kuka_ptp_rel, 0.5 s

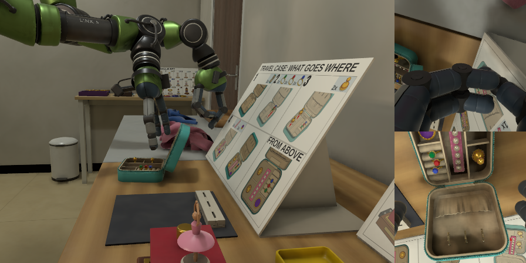R joints -40 18 71 -37 -106 -53, 502 30 895, 18 2 -98, -4 100 1, 115, tips 0 -66 146, 12 66 147, -12 66 147. L joints -1 16 78 -1 -65 -154, 596 178 907, -15 -26 -96, 92 33 -23, 0, tips 0 26 145, 12 22 118, -12 22 116. Torso joints 762. Base. Camera 633 -632 1040, -6 98 -20, 100 7 3

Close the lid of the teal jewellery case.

R: PTP_REL {A1 2.48, A2 6.84, A3 -9.90, A4 0.29, A5 3.40, A6 1.05}
R: GRIP(111.7)
R: SET_thumb({thumb_x 0.0, thumb_y -2.2, thumb_z -1.7})
R: SET_index({index_x 0.0, index_y -0.2, index_z -1.8})
R: SET_middle({middle_x 0.0, middle_y 0.6, middle_z -1.5})
L: PTP_REL {A1 0.00, A2 -0.11, A3 0.22, A4 0.00, A5 -0.07, A6 0.00}
L: SET_index({index_x 0.0, index_y 0.4, index_z -2.6})
L: SET_middle({middle_x 0.0, middle_y -0.2, middle_z -3.5})
